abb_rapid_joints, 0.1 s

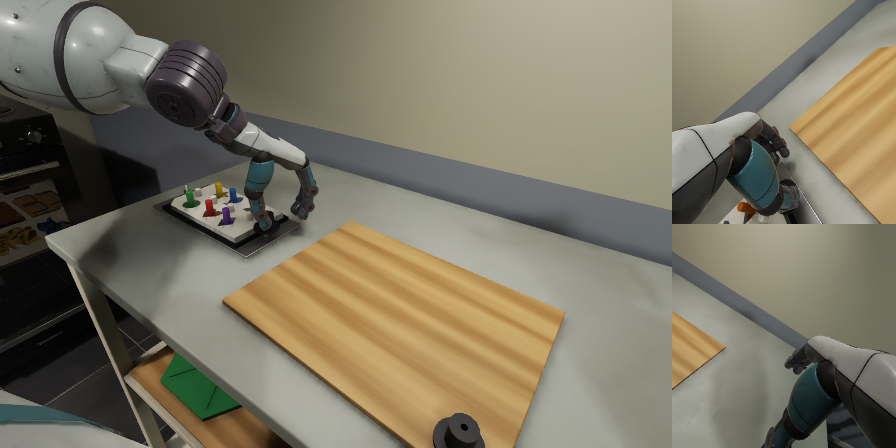R joints 10 66 83 126 80 -115 25, 383 -623 231, 1 1 -100, 94 -34 0, 119, tips 21 -14 152, 30 130 154, 6 130 155. L joints 146 37 -106 120 71 -55 57, 678 -35 53, 1 0 -100, -82 58 0, 50, tips 24 -24 153, 33 -94 154, 9 -94 154. Torso joints 277. Camera 175 -281 362, 83 24 -51, 29 -96 3
T_ROB_R: MoveAbsJ [10.4,66.5,83.2,125.8,79.9,-114.5,25.0], vmax, fine, tool0;
T_ROB_R: g_MoveTo 119.0;
T_ROB_R: Set_thumb [21.3,-13.6,151.9];
T_ROB_R: Set_index [29.9,129.6,153.6];
T_ROB_R: Set_middle [5.8,130.3,154.5];
T_ROB_L: MoveAbsJ [146.1,36.7,-105.9,120.0,70.5,-55.3,57.4], vmax, fine, tool0;
T_ROB_L: g_MoveTo 50.0;
T_ROB_L: Set_thumb [24.3,-23.9,153.1];
T_ROB_L: Set_index [33.2,-94.3,154.4];
T_ROB_L: Set_middle [8.7,-94.2,154.5];
Set_torso [276.8];

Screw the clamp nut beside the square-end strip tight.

T_ROB_R: MoveAbsJ [10.4,66.6,83.1,125.8,79.9,-114.5,24.9], vmax, fine, tool0;
T_ROB_R: Set_thumb [21.2,-13.5,151.9];
T_ROB_R: Set_index [30.0,129.5,153.6];
T_ROB_R: Set_middle [5.7,130.2,154.5];
T_ROB_L: MoveAbsJ [147.0,39.1,-106.8,121.1,71.4,-54.5,55.8], vmax, fine, tool0;
T_ROB_L: g_MoveTo 52.1;
T_ROB_L: Set_thumb [21.3,-21.5,152.8];
T_ROB_L: Set_index [33.2,-94.4,154.4];
T_ROB_L: Set_middle [8.7,-93.8,154.4];
